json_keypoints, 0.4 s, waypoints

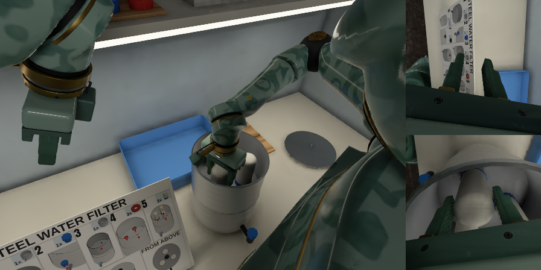R 342 -128 238, 0 -1 -100, 99 13 0, 56. L 416 192 521, 26 33 -91, 88 -46 9, 28. Base. Camera 91 196 784, 51 -51 -69, -68 -73 3
{"right": {"points": [342.1, -126.9, 357.8, 303.8, -132.8, 238.0, 379.5, -122.5, 237.6]}, "left": {"points": [384.5, 152.3, 630.1, 437.0, 181.0, 523.3, 394.7, 203.0, 519.2]}, "base": [0.0, 0.0, 0.000]}

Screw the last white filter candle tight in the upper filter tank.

{"right": {"points": [342.7, -127.5, 358.8, 322.7, -161.6, 239.3, 361.5, -95.7, 238.4]}, "left": {"points": [384.7, 152.3, 630.0, 437.2, 181.0, 523.3, 394.8, 203.0, 519.1]}}
